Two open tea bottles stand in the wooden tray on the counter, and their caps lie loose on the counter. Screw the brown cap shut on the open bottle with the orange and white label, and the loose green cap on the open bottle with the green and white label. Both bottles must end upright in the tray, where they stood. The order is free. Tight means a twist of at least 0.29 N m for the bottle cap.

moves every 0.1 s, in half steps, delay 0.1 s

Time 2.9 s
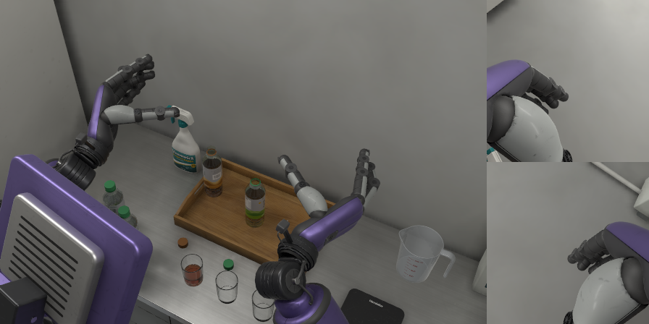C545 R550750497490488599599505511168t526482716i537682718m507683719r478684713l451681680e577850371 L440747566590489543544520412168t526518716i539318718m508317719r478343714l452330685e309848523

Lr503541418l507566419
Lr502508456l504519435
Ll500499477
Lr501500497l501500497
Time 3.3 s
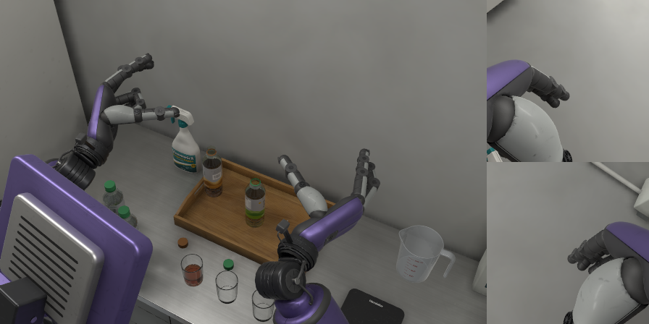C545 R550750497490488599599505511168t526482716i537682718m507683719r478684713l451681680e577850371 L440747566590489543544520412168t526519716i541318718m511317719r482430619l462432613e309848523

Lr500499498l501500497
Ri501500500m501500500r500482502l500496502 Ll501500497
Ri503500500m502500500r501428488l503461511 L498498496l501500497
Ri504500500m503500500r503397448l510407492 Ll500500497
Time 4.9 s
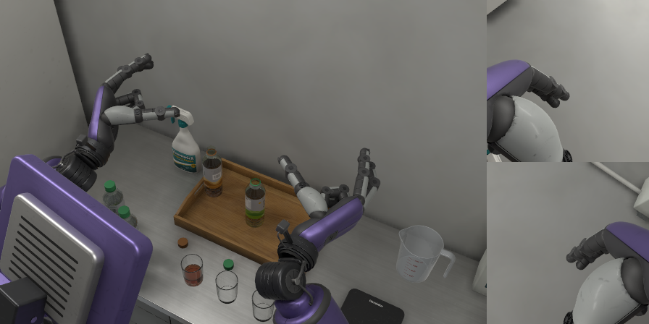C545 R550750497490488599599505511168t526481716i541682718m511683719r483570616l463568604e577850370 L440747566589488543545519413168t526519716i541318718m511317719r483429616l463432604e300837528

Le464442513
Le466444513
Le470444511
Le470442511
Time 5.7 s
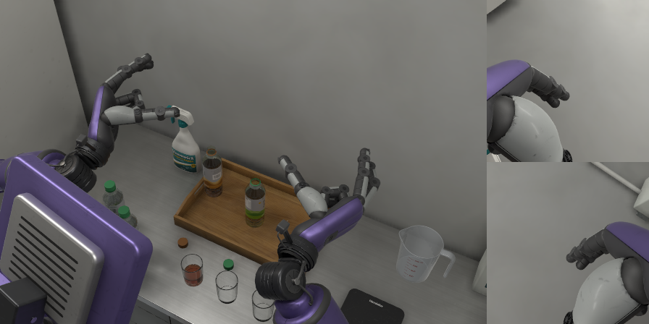C545 R550750497490488599599505511168t526481716i541682718m511683719r483570616l463568604e577850370 L440747566589488543545520413168t526519716i541318718m511317719r483429616l463432604e287812533

Le488462504
hold
hold
hold
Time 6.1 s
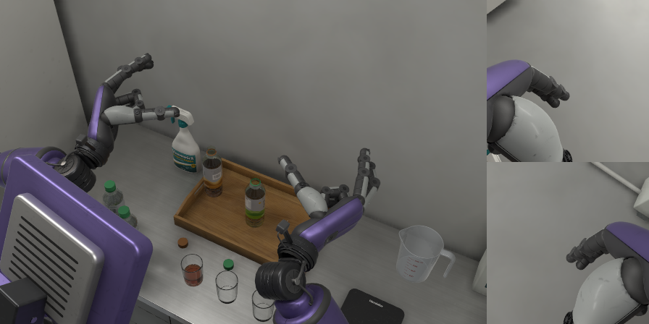C545 R550750497490488599599505511168t526481716i541682718m511683719r483570616l463568604e577850371 L440746566590488543545520413168t526519716i541318718m511317719r483429616l463432604e284804534

hold
R494502508498496498500t500508502i501489501m500492500 L500506492502500510500t500492502i500511501m500508500e506514498
R489506520498492496500t500512502i501485501m500488500 L500514486501500518500t500488502i500515501m500512500e502520498
R485510532496488494500t500511501i500487500m500488500 L501522482501502526500t500489501i500513500m500512500e494504498
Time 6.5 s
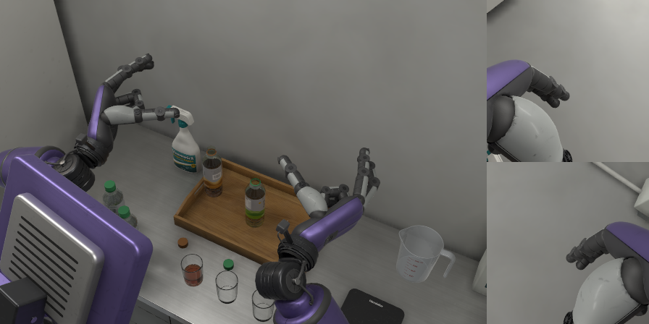C545 R550751497489489599599504512168t526483717i541679719m511682719r483570616l463568604e577850370 L440748566590491543543521412168t526517717i541321719m511319719r483429616l463432604e283804534

R483514540494484494500t500511500i500489500m500488500 L503530480499502534500t500489500i500511500m500512500
R483512544496484494500t500510499i500488500m500488500 L505530478499504536500t500491499i500512500m500512500
R485510544496484494500t500511500i500487500m500488500e506496488 L507530474499506538500t500489500i500513500m500512500
R481512543494482492500t500511500i500488500m500488500 L507532476499506538500t500489500i501511500m500512500
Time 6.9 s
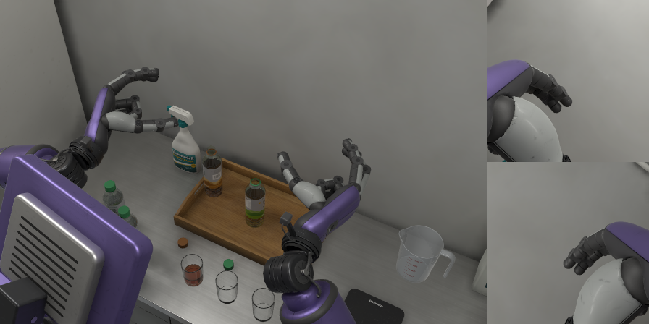C545 R546753506478493597598500522138t527499718i542661719m511665719r483570616l463568604e578850369 L441755562590512541536530412138t527501718i541339720m511335719r483429616l462432604e281801534

R481512541494482492500t500512500i500488500m500488500 L505530478499508538500t500488500i501512500m500512500
R481514541494484492500t500511500i500488500m500488500 L507532480499510538500t500489500i500512500m500512500e494466500
R479514541494484492500t500510500i500488500m500488500 L507532480501510536500t500490500i500512500m500512500e498470502
R477516539494484494500t500510500i500495500m500488500 L505532478501510536500t500490500i500512500m500512500e502474504
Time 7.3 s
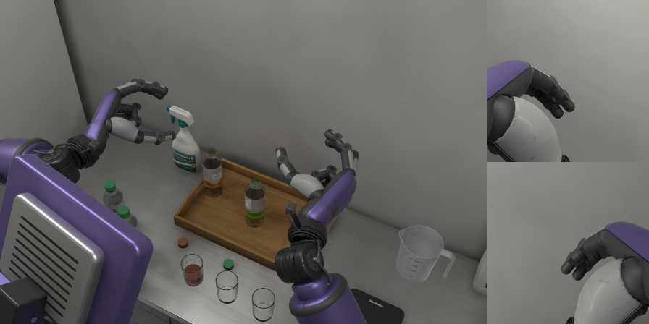C545 R541757516465499594594496535108t527513718i541645719m511649719r483570616l463568604e580847367 L442765557585537536522538410108t527487718i542355719m511351719r483429616l462432604e279792534

R477522537494484494500t500510500i500495500m500489500 L507534478499512536500t500490500i500512500m500512500e502478504
R475518535494484492500t500510500i500496500m500495500 L509530480501514536500t500490500i500512500m500512500e508472502
R473518533494484492500t499500500i500498500 L509532478501514534500t500490500i500512500m500512500
R473522533494484494500t500508499i500493499m500495499r500501497l500500497 L509534476501516534500t500490500i500505500m500512500
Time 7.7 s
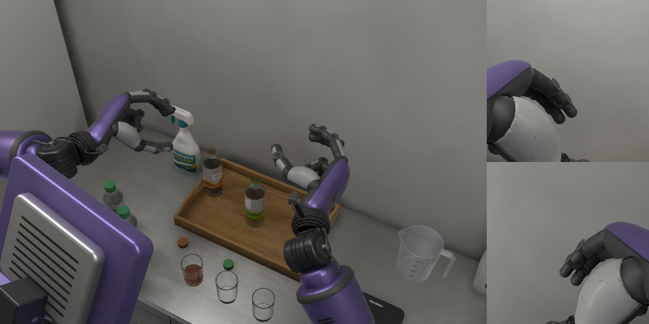C545 R535761525454505588588492547085t527525718i541637719m511636719r483570616l463568604e582843367 L443774553575559530503542409081t527475718i542370719m511366719r483429616l463432604e279785534

R473526535494486494500t499500500i500499500m500499500r500501500l501500500 L509536480501518534500t500490500i500504500m500505500
R473524533494486492500t501510499i500495500m500495499r499501498l500500498 L511536482501518532500t500490500m500504500
R469524531494484492500t500499500i500503500m500502500r499500502l500500502e508480516 L509534480499518530500t500499500i500504500r500500499
R471524529494484494500i500502500e508478516 L509534480501520530500t500492498i499506499m500507498r500500496l501499497
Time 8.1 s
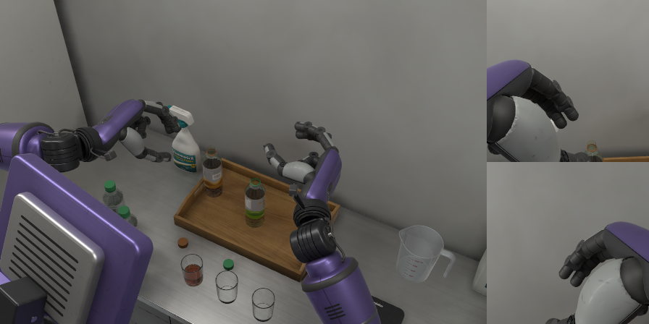C545 R528767533444512582581490557078t526529717i541633719m511634719r483571614l463568603e584840369 L444784549561576522481541411060t527463718i542377719m511376719r483429616l463432604e281779535

R473526529494484494500 L511536480501522530500t500499500i500501500m500501500r499500500l501500500
R471526531494484492500 L511536480501522528500t500490498i500503499m500503499r500500498l501499498e524488507
R471528531494486492500 L509536480501522528500t499500501i500497501m500497501r500500502l500500502
R471526529494486492500 L509536480501524526500
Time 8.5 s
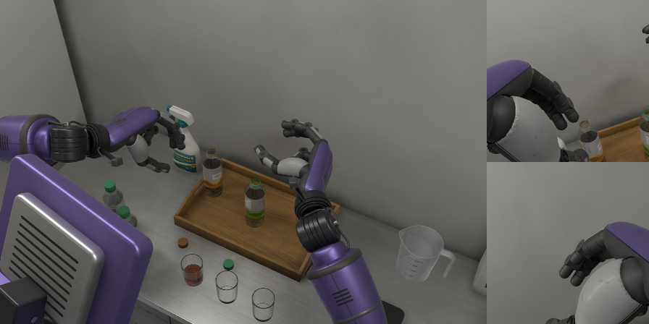C545 R521774540434518573572489568080t526529717i541635719m511635719r482570616l462568604e586834371 L446793544544588514458534416052t527458717i541381719m511380719r482430614l463432603e285775536

R471528527494486492500 L511540480499526524500r500500502
R471528529494486492500 L511540482499526522500t500501500
R469528529494486492500 L509540480499526522500
R469526529494486492500 L509540480501528522500
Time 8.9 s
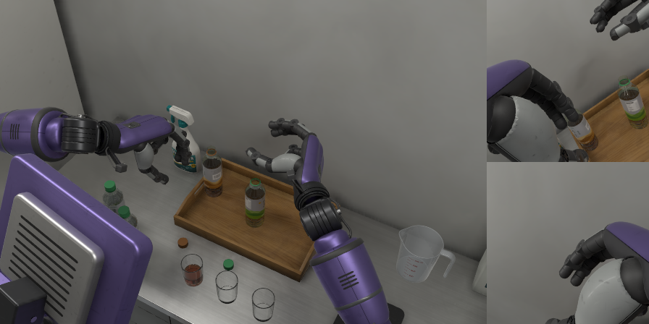C545 R514781547427525563562488577081t526528717i541635719m511635719r482570616l462568605e586829375 L447803540527596508437524426054t526458718i541379720m511378719r483429615l462432604e289773537

R469528527492486492500 L509540480501528520500
R469528527494486494500e493472540 L509542480499530518500e528512509
R469528527494486494500e489476544 L509542480500530516500e526514507
R469528529494486492500e483482548 L509542482500530514500
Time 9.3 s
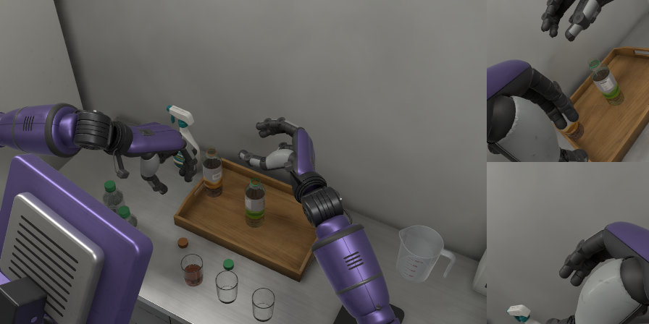C545 R507788553421532552551488585081t526528717i541635719m511635719r482570616l462568605e586823381 L448812536511599504419511443054t526458717i541379720m511378719r483429616l462432604e294773538

R469528529494488490500 L509542480498532514500
R467530529494488492500 L507544480498532512500
R467532527494486492500 L507544480498532510500
R467530529494486492500 L507544482498534508500
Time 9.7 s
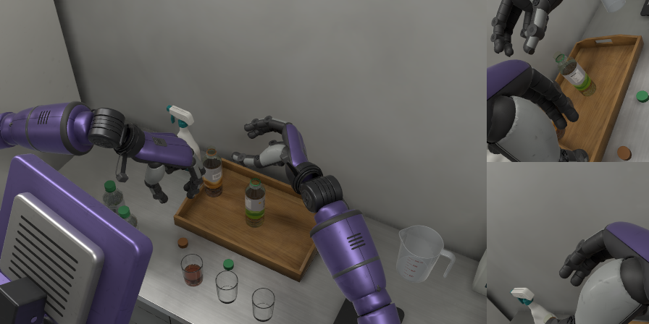C545 R500795559417538540540490591081t526528717i541635719m511635719r482570616l462568605e583819390 L449822532499600501407500465054t526458717i541379720m511378719r483429616l462432604e300775540

R467528529494488492500 L505542482498534506500
R465530529494488492500 L503544482498534504500
R465530527496486492500 L503544482498534502500
R465530527496486492500 L505546482496534502500
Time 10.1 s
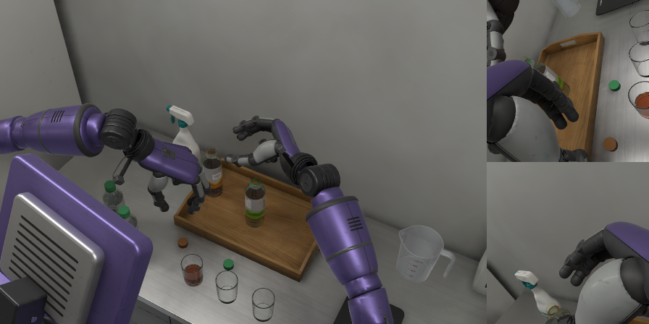C545 R493802565415545528527492596081t526528717i541635719m511635719r482570616l462568605e577817400 L450832529493600501401493491054t526458717i541379720m511378719r483429616l462432604e303780541

R465530529496488492500 L503546482496534500500e520540503
R463530529496488492500 L500546484496534496500e516542500
R463530527494488490500 L500544486496534494500
R463530527494488490500 L498544488496534492500
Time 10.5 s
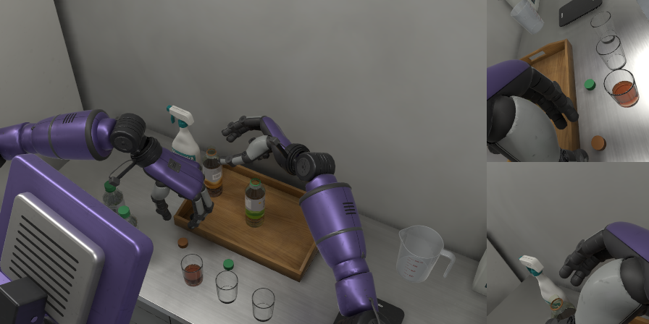C545 R486810570414550515514495599081t526528717i541635719m511635719r482570616l462568605e568817412 L451842525492600501402492519054t526458717i541379720m511378719r483429616l462432604e306787541

R465530527496488492500 L498546488496534492500
R469526523496490492500 L498544492498526492500
R473522517498492492500 L498540496498516494500
R480514511498496494500 L498534498498508496500
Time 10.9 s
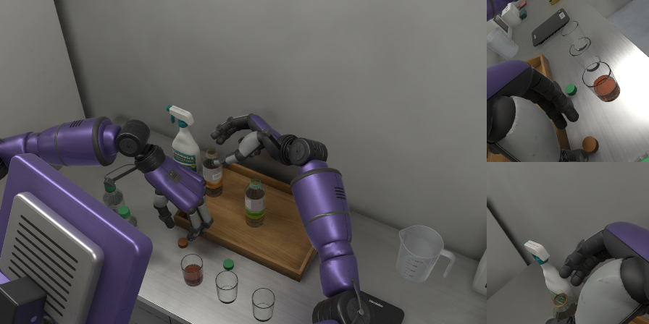C545 R479817576416555502502499600081t526528717i541635719m511635719r482570616l462568605e557813423 L451852524498600501410498543054t526458717i541379720m511378719r483429616l462432604e305797540

R486508508498498496500 L498528496
R494502504 L500514498
R498500498
R500498496502502498500
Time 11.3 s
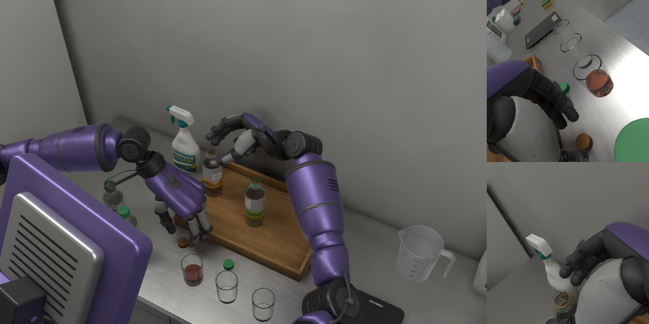C545 R476820578418557497497501600081t526528717i541635719m511635719r482570616l462568605e552811428 L451858523500600500411500546054t526458717i541379720m511378719r483429616l462432604e304801540

L498498496
hold
hold
hold
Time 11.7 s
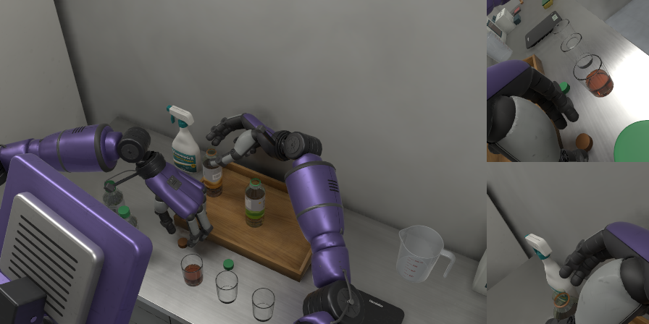C545 R476820578418557498498500600081t526528717i541635719m511635719r482570616l462568605e553812427 L451858523500600500411500546054t526458717i541379720m511378719r483429616l462432604e304801540

R500494496 L500496498
R500494496e484492516 L500496496
R500494496 L498496496e516502502
R500496496 Le516500502
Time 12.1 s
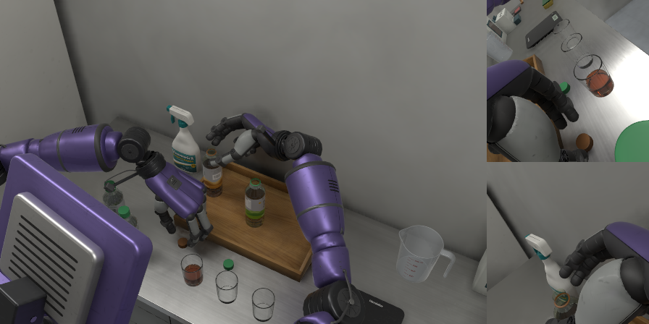C545 R476820578418557498498500600081t526528717i541635719m511635719r482570616l462568605e554811427 L451858523500600500411500546054t526458717i541379720m511378719r483429616l462432604e304801540

hold
hold
R496512498 L496508498t500498500i500502499m500501500
R496528498 L494518498t501492499i500506499m500504499r500500497l501500498
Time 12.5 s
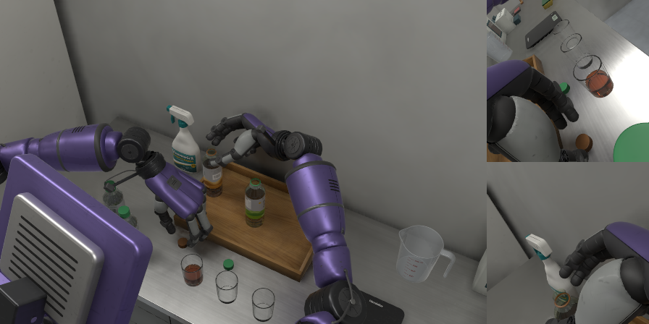C545 R476820578418557499498500600081t526528717i541635719m511635719r482570616l462568605e554811427 L451858523500600500411500546054t526458717i541379720m511378719r483429616l462432604e304800540

R492546496 L494526498t500497500i500503500m500501500r500500499l501500500
R492554498 L496528500t501491498i500505499m500504499r500500497l501500497
R494556496 L498524498t499500500i500499500m500501500r500500501l500500501
R498556496 L498518498t500502501i500498500m500501501r500500502
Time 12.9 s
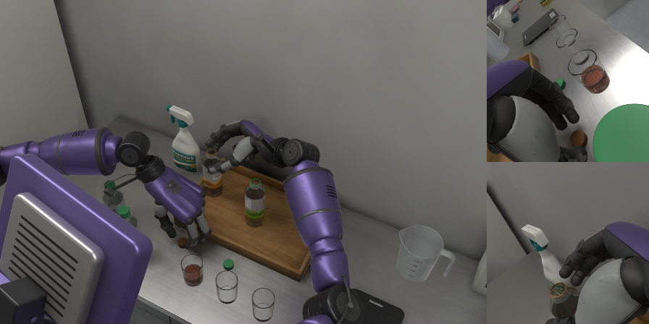C545 R475829578418558498498500600081t526528717i541635719m511635719r482570616l462568605e553816426 L450863523500600500411500546045t527453717i541383719m511380719r483430614l463432603e303803539

R500550496500502500500e478520509 L498512498
R500542498 L498508498t500503501
R500528498 L498504498
R498518498 L498504498
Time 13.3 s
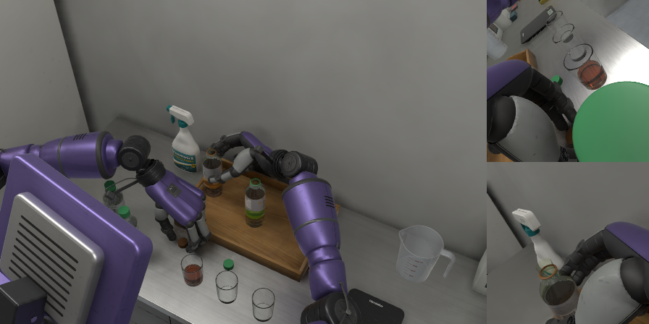C545 R475840578418557499499500600081t526528717i541635719m511635719r482570616l462568605e552822425 L450867523500600500411500546047t527455718i541381719m511381720r483430616l462432604e303805539

hold
hold
R500496496t500504500i500496500m500497500 Lt500496500i500503500m500505500
Rt500512500i500488500m500489500 Lt500488500i500511500m500513500
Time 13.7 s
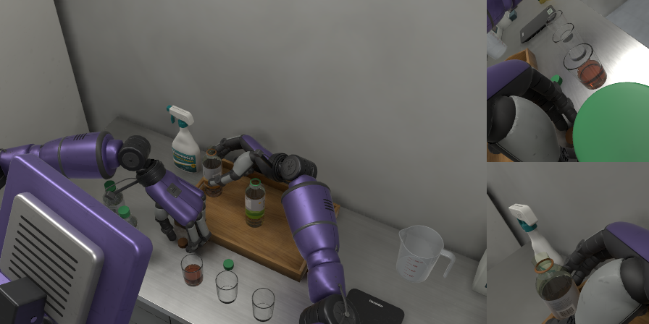C545 R475843578418557499499500600081t526528717i541635719m511635719r482570616l462568605e551823424 L450867523500600500411500546047t527455718i541381719m511381720r483430616l462432604e303804539

Li500511500
Rt500510500i500488500m500489500 L500504496t500487499i500512500m500512499
Rt500509500i500495500m500491500 Lt500494499i500505500
Rt500501500i500499500m500499500r500500499l501500499 Lt500500499i500505500m500501500
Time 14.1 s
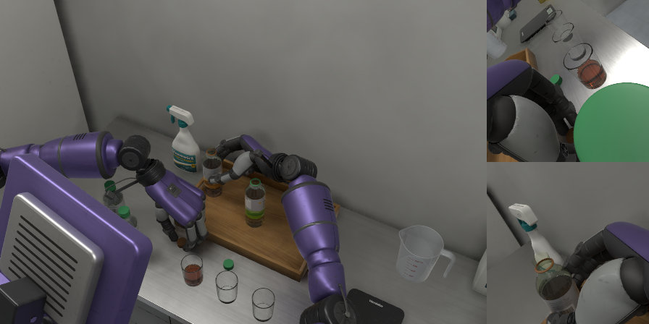C545 R475843578418557499499500600059t526539717i542624719m511625719r482570616l462568605e552823424 L450867524499600500411499546026t527446718i541393719m511394720r483430616l462432604e303804539

Rt501511497i499496498m500497498r500501496l501501496 Lt501490497i500503498m500503498r500500498l501500499
Rt501521495i498491497m500492496r500500495 Lt502480494i499507497m500507496r500500495l501499495
Rt502523495i498489498m500490497r500500495l501501495 Lt502472492i498510496m500511495r500500495
Rt502523495i499487498m500488497r500500495l501501496 Lr500500495l501499496
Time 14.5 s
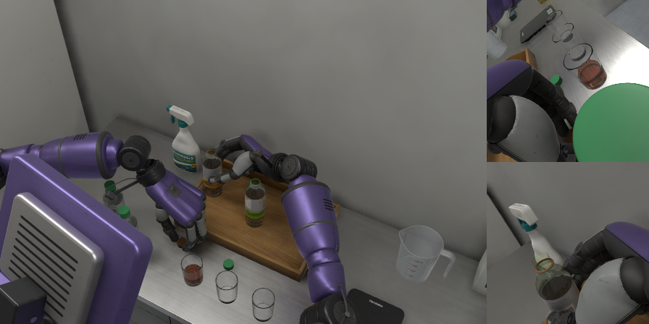C545 R475843578418557499499500600056t527541717i541623719m511623718r482571612l463569601e552823424 L450867523500600500411499546023t526445717i542395719m511396719r483430614l463431602e303804539

Rr500501495l501501496 Lt502476493r500500495l501499496
Rt502523495r500501495l501501496 Lr500499495l501499496
Rr500501495l500501496 Lr500499495l501499496
L500500498r499499495l500499496
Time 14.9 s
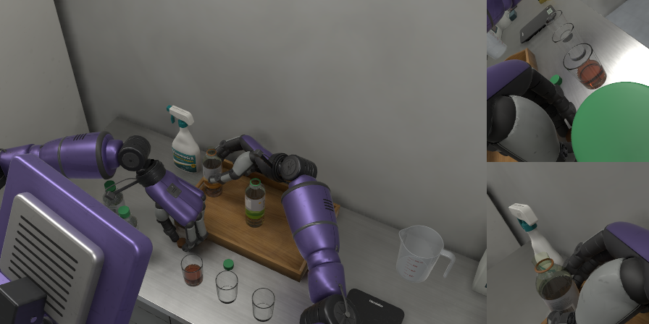C545 R475843578418557499499500600054t527541717i542621719m511622719r483571607l463571596e552823424 L450867523500600500411500546021t526443717i542395719m511397718r483429607l463430596e303805539

Rr500501495l500501496 L500484498
L500464498500496500500t502478494m499509496r499499495l500499496
Rr500501496l500501496 L500436498500488500500t502481495i498509497m499508497l500499496e510474506
Rr499502497l500501498 L500420498500478500500t502484496i498508498m500507498r500498497e504464506
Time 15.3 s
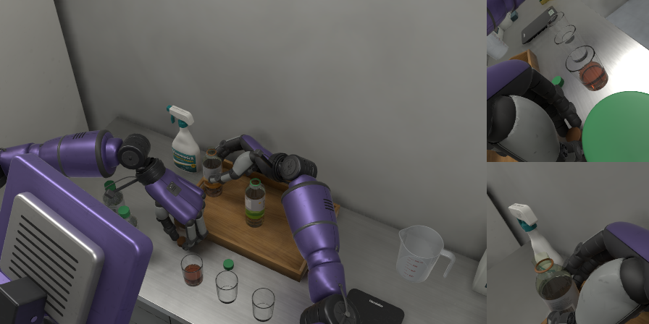C545 R475843578418557499499500600054t527541717i542621719m511622719r483572601l462572591e552823424 L450864523500600500411500545021t526443717i542395719m511397718r483429602l462428592e303803539

L500416500500470500500t502482495i498509497m500508497r500498498l500499498e500458506
Rr499503499 L502420504500466500500t502481494i498510497m500509496r500497498
L504424506500464500500t501482495
L506422510500466500500t501483495m500508496r499498499
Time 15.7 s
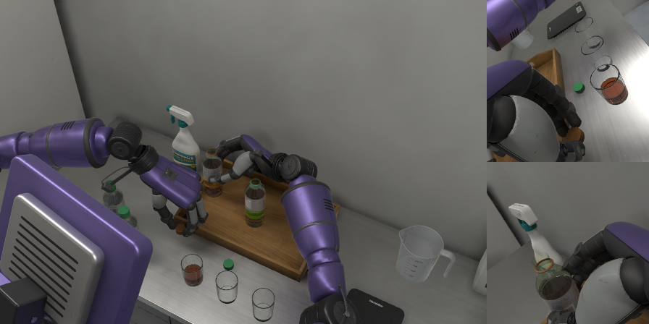C545 R475843578418557499499500600054t527541717i542621719m511622719r482574598l461573589e552823425 L450847524500600500403500525022t527443717i541394719m511396719r483427598l461427589e300793540

L504422512502466500500i499509497m500508497
L506424514502466500500
L509426518502466500500e524458505
L511428524500466500500e530458505
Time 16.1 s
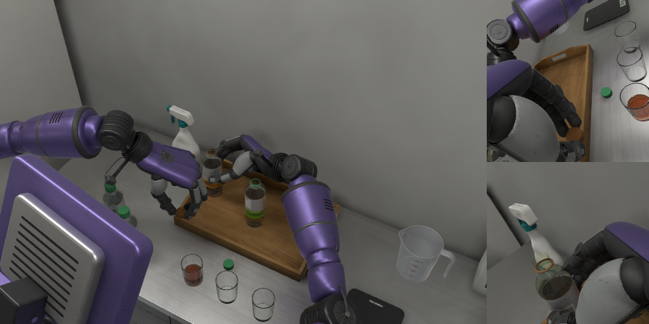C545 R475843578418557499499500600054t526541717i542621719m511622719r482575598l461573589e552823425 L451831527500600500400500497022t527443717i542394719m511396719r482425598l461427589e300784540

L513428528502466500500e536458503
L513432532502466500500e540460505
L517432536502466500500
L517448540502466502500
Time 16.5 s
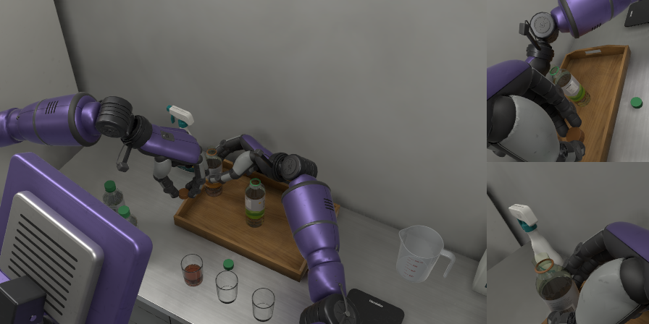C545 R475842578418557499499500600054t526541717i542621719m511622719r482575598l461573589e552823424 L455815534501600499404501471022t527443717i542394719m511396719r482425598l461427589e304772540

L525444551504466500500
L523450551502466502500
L524458555504464500500
L526468561504464500500
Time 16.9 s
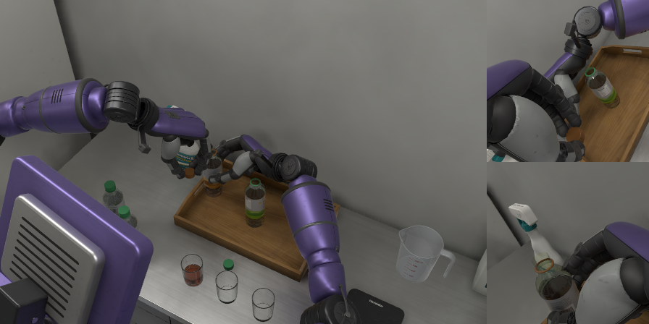C545 R475843578418557499499500600054t526541717i542621719m511622719r482575598l461573589e552824424 L459804545500600498416499446022t527443717i542394719m511396719r482425598l461427589e312764540

L528476563504466500500e564480500
L530484565504466500500e566480498
L530494567504464500500
L528506567506464500500
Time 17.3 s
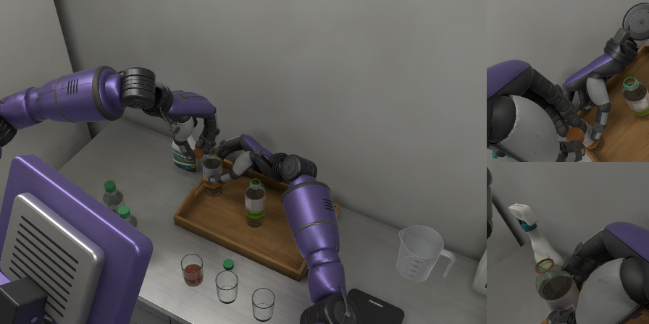C545 R475843578418557499499500600054t526541717i542621719m511622719r482575598l461573589e552823424 L465798559500600498433498426022t527443717i542394719m511396719r482425598l461427589e323757540

L528518565506464500500
L524528559506466500500
L521538545506470500500
L513544528506476500500t502484495e546520499
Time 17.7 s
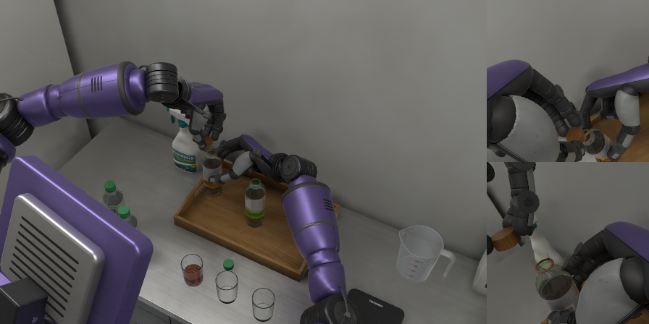C545 R475843578418557499499500600054t526541717i542621719m511622719r482575598l461573589e552824424 L471801573500600498456498410022t527443717i542394719m511396719r482425598l461427589e335756539

L506540510506486498500e530518501
L500530500e516526504
L496518496t502483495i498510497e514526504
Lt502484496i498509497m499507497e514512500
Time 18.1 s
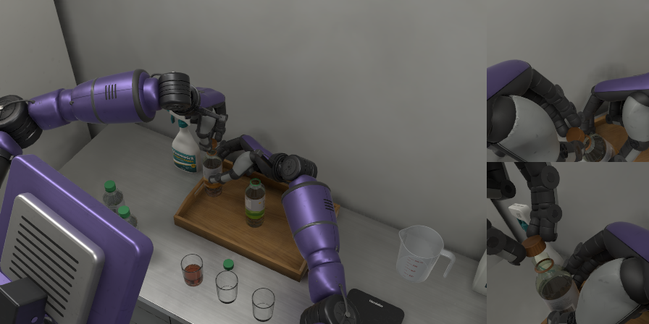C545 R475843578418557499499500600054t527541717i542621719m511622719r482575598l461573589e552823424 L473809578500600500467500405022t527443717i542394719m511396719r482425598l461427589e339758539

Lt501486496
Lt501487497i498508498m500506498
hold
hold
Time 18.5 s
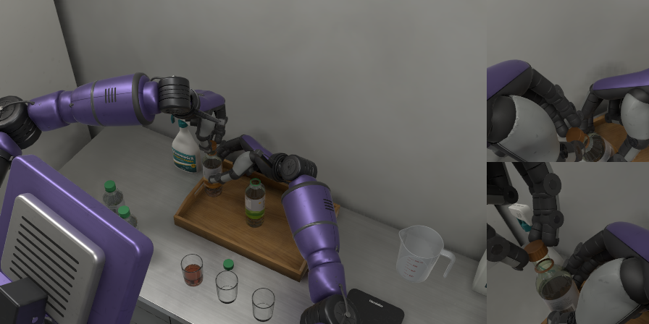C545 R475843578418557499499500600054t527541717i542621719m511622719r482575598l461573589e552824424 L473810578500600501467501406022t527444717i542394719m510397719r482425598l461427589e339758539

hold
L498498496t501487497i499507498
Lt501488497
Lm500505498
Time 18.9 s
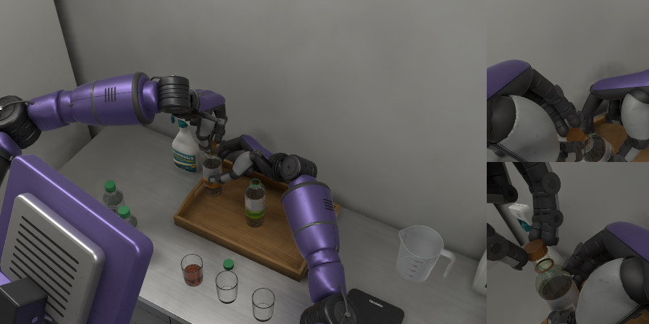C545 R475843578418557499499500600054t527541717i542621719m511622719r482575598l461573589e552824424 L473810578500600501467501406022t527444717i541394719m511396719r482425598l461427589e339758539

Lt501489497i499506498
hold
Lt501490498e520502499
Le516480494
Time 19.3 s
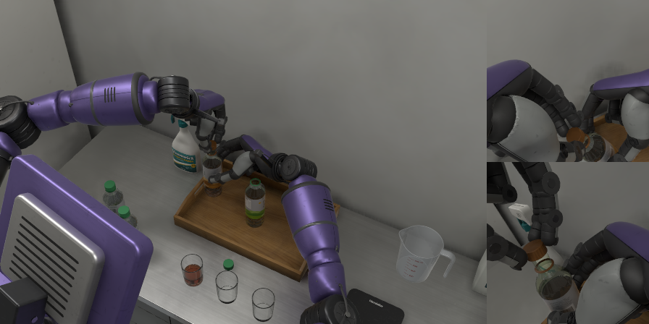C545 R475843578418557499499500600054t527541717i542621719m511622719r482575598l461573589e552824424 L473810577501600501467501406023t527444717i542394719m511396719r482425598l461427589e338758539

Lt501489497e512462490
Lt501489497m499504498e510444484
Lt501488497m499505498e510446484
Lt501490497m500504498e513446482
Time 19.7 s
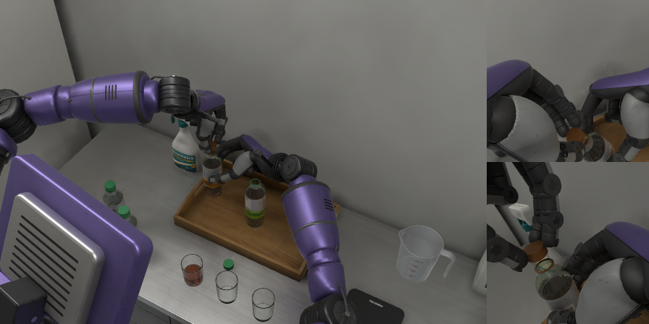C545 R475843578418557499499500600054t526541717i542621719m511622719r482575598l461573589e552823424 L473810577500600501467501406023t527444718i542394719m511396719r482425598l461427589e337751537

Lt501488497m500505498e515450482
L498494496500500500500t501486496i498508497m500506497e519458483
Lt502483495i498509497m500507497e521458481
Le523462481
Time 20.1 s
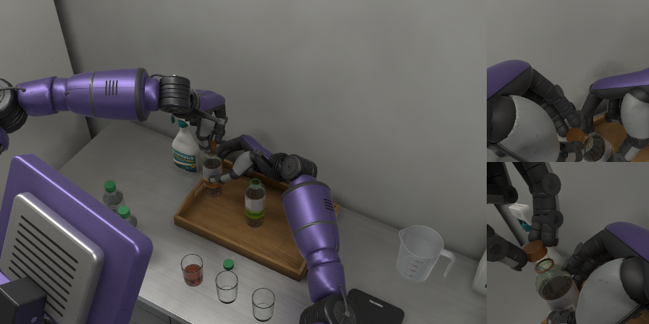C545 R475843578418557499499500600054t527541717i542621719m511622719r482575598l461573589e552823424 L473810577500600500467500406022t527444717i542394719m511397719r482425598l461427589e336737533

Lt502482495i498510497m500508497e525464481
Lt502481495e527462479
Le527470481
hold
